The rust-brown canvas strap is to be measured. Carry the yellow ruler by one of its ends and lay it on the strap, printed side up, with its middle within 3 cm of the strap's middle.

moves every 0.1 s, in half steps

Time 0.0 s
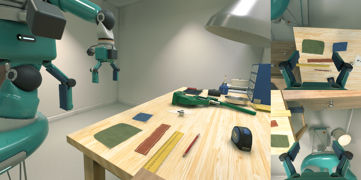C511 R462523295500600500442500418096e391456286 L470521385500600500558500582096e405439404

R500498500 L500498500500500500460
L503500499500502500460
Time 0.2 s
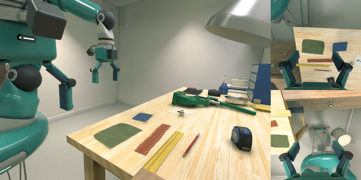C511 R462523295500600500442500418096e391456286 L471521385500600500558500582095e405439404

L509502499500506500460
L520506496498514499460
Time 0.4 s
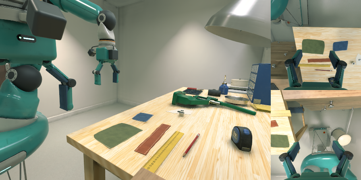C511 R462524295500600500442500418096e391456286 L471522385500600500559500581082e406439403

L534510493496522499466
L546516488496530499500
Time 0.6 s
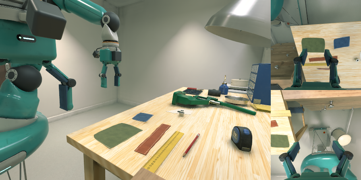C511 R462523295500600500442500418096e391456286 L476523384500600498568501573048e410440403

L554520485496534499500
L556524485496536499500
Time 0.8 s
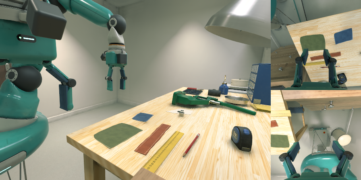C511 R462524295500600500442500418096e391456286 L483526382500600497577502563048e416441401

L558528486496538499500
L558530486496536499500
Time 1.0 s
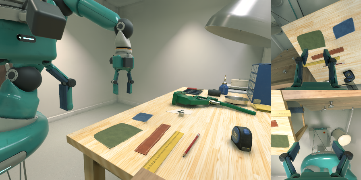C511 R462523295500600500442500418096e391456286 L489530381499600495586503551048e423443400

L558530486496536499500
L556530485496536499500
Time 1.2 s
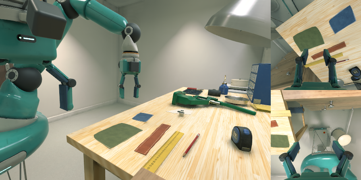C511 R462524295500600500442500418096e391456286 L494532379499600494591503542048e430446398

L556530485494536498500
L558528486494538498500
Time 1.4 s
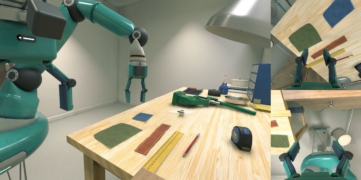C511 R462524295500600500442500418096e391456286 L501536378498600493596504529048e437450397

L557528488497538497500
L555530487497536497500
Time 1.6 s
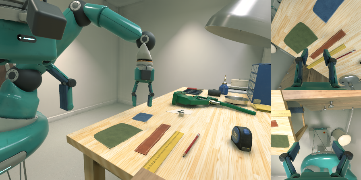C511 R462524295500600500442500418096e391456286 L509540376497600492599504510048e444454395

L556530485496536499500
L556530485494536498500
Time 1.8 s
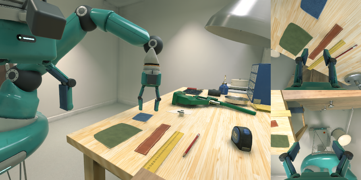C511 R462523295500600500442500418096e391456286 L515544374496599490600504496048e450459393

L556530485494536498500
L558528486496538499500
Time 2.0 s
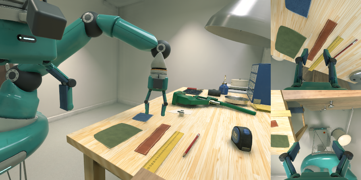C511 R462524295500600500442500418096e391456286 L521548372494599489598503482048e456465391

L558528486497538497500
L558530486497536497500
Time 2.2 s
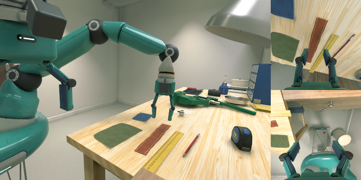C511 R462524295500600500442500418096e391456286 L526550371494599489596503471048e462472389

L558530486496536499500
L553528487496534499500
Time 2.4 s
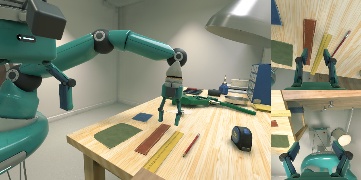C511 R462524295500600500442500418096e391456286 L534555369492599488589502455048e468482386

L548526489496530499500
L537520492496522499500
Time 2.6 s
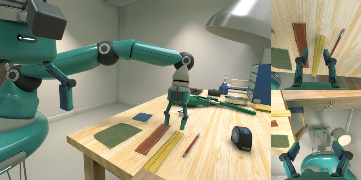C511 R462524295500600500442500418096e391456286 L539558368490599488584502445048e472493382

L523516495497514497500
R497496501 L511510499499508497500
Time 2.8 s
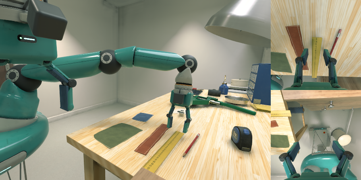C511 R462524295500600500442500418096e391456286 L541559368490599487582500442048e475501380

L504506501
hold
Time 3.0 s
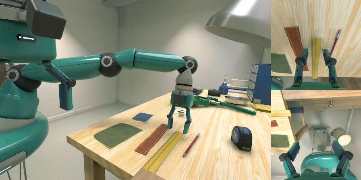C511 R462523295500600500442500418096e391456286 L541560368490599487581500441048e475504379

hold
hold
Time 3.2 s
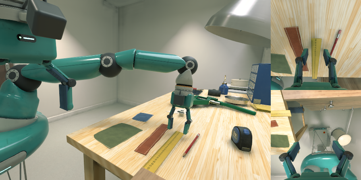C511 R462523295500600500442500418096e391456286 L542561368490599487581500441048e475504379

hold
hold
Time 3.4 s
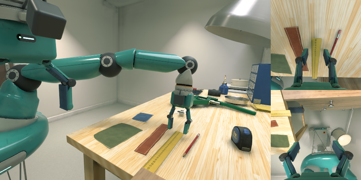C511 R462523295500600500442500418096e391456286 L542560368491599487581500441048e475504379

L498496499
L497494501
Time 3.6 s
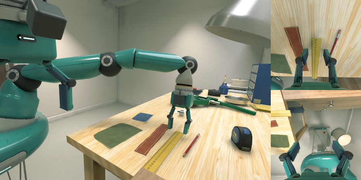C511 R462523295500600500442500418096e391456286 L541560368491599487581500441048e475503379

hold
hold
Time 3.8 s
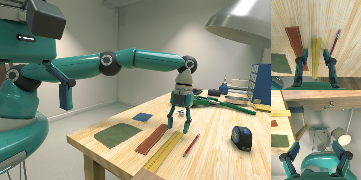C511 R462523295500600500442500418096e391456286 L541560368491599487581500441048e475503379

L500498500
L498506499
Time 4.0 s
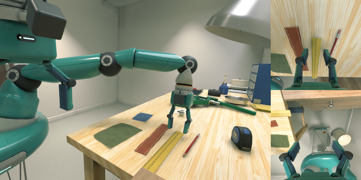C511 R462523295500600500442500418096e391456286 L542560368491599487581500441048e475503379

L496514499
L497518501
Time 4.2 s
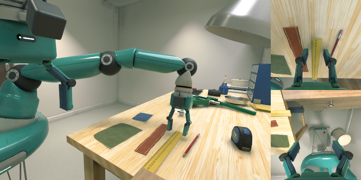C511 R462523295500600500442500418096e391456286 L541562367491599487581500441048e475502380

L497518501
L498514499
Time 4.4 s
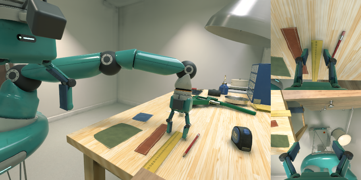C511 R462523295500600500442500418096e391456286 L541565367490599487581500441048e475502380

L500508500
hold
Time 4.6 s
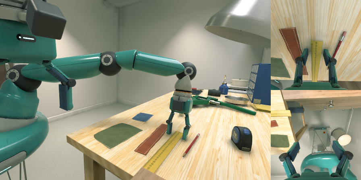C511 R462523295500600500442500418096e391456286 L541566367491599487581500441048e475502380

hold
L499500502500500500460
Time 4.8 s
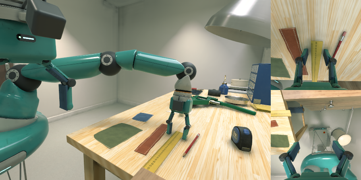C511 R462523295500600500442500418096e391456286 L541566367491599487581500441048e475502380

L499498502500500500460
L499498502500500500490
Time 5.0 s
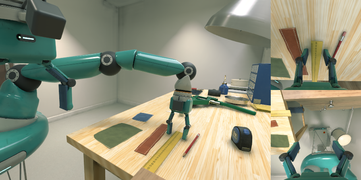C511 R462523295500600500442500418096e391456286 L541566367491599487581500441047e475502380

L500500500500500500490
L500500500500500500460
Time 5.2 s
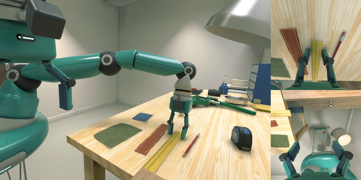C511 R462523295500600500442500418096e391456286 L541565368491599487581500441036e475502380

hold
hold
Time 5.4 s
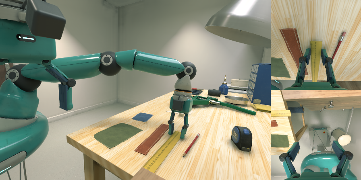C511 R462523295500600500442500418096e391456286 L541565368491599487581500441033e475502380

L498502499
hold
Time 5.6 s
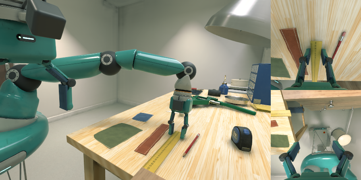C511 R462523295500600500442500418096e391456286 L541565368491599487581500441033e475502380

L498500499
L498498499
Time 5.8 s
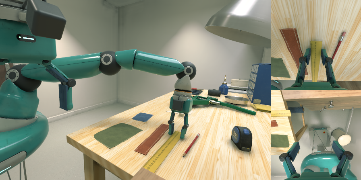C511 R462523295500600500442500418096e391456286 L541565368491599488581500441033e475502380

L498496499
L498494499
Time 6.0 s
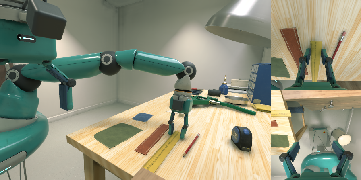C511 R462523295500600500442500418096e391456286 L541565367491599487581500441033e475502380

L500490500
L500484500
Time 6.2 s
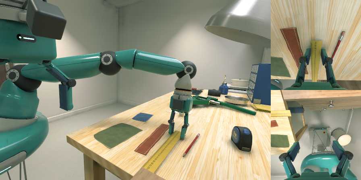C511 R462523295500600500442500418096e391456286 L541564367491599487581500441032e475502380

L498480499
L499478502
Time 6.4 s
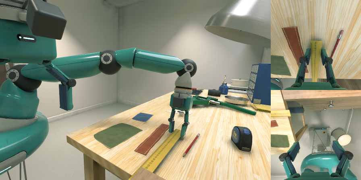C511 R462523295500600500442500418096e391456286 L541562367491599487581500441032e475501380

L499480502
L497482501
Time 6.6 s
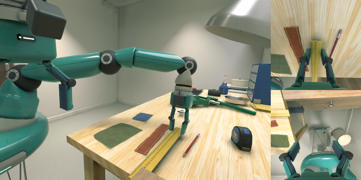C511 R462523295500600500442500418096e391456286 L541561367491599487581500441032e475501380

hold
hold
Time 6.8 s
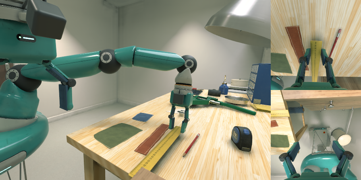C511 R462523295500600500442500418096e391456286 L541560368491599487581500441032e474500380

L500498500
hold
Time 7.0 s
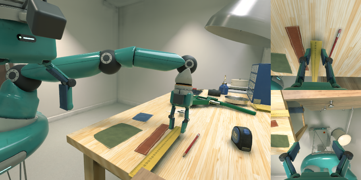C511 R462523295500600500442500418096e391456286 L541560367491599487581500441032e475501380

hold
L497492509
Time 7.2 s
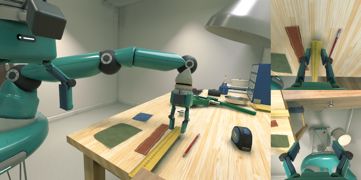C511 R462523295500600500442500418096e391456286 L541560368491599487581500441032e475501379

L495488520500498500500
L492480535500496500500
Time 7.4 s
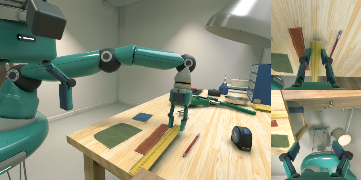C511 R462523295500600500442500418096e391456286 L541558370491599487581500442032e474499381

L489476549500496500500
L487480561500496500500
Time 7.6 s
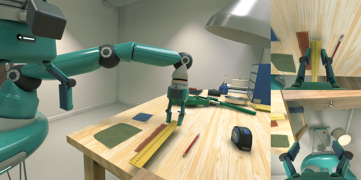C511 R462523295500600500442500418096e391456286 L539556376491599487582500443032e473495385

L487490569500494500500
L486500565500494500500
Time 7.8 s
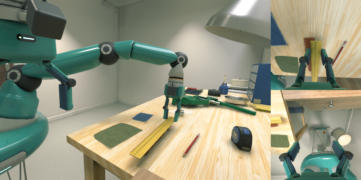C511 R462523295500600500442500418096e391456286 L538556382491599487583500445032e472492389

L487510555500496500500
L491522539500498500500
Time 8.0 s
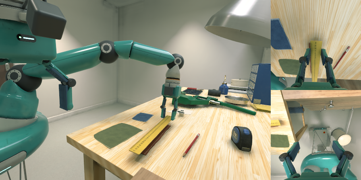C511 R462523295500600500442500418096e391456286 L537558390492599487584500446032e470491393

L496530524500498500500
L499528510
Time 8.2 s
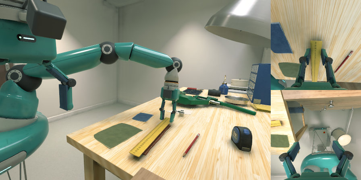C511 R462523295500600500442500418096e391456286 L537561392492599487585500447032e470491395

L499524504
L498516499
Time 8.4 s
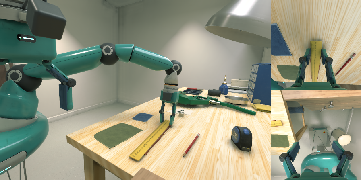C511 R462523295500600500442500418096e391456286 L537564392492599487585500447032e471493395

L500508500
hold
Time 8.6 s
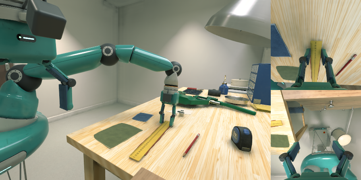C511 R462523295500600500442500418096e391456286 L537565392492599487585500447032e471493395

hold
L500498500500500500532
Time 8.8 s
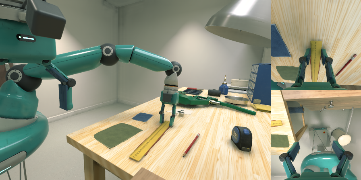C511 R462523295500600500442500418096e391456286 L537565392492599487585500447032e471493395

hold
hold
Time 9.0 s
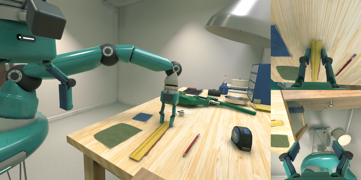C511 R462523295500600500442500418096e391456286 L537565392492599487585500447035e471493395

hold
L497498501
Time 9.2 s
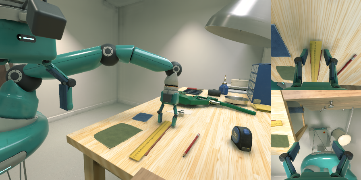C511 R462523295500600500442500418096e391456286 L537565392492599487585500447058e471493395

hold
hold
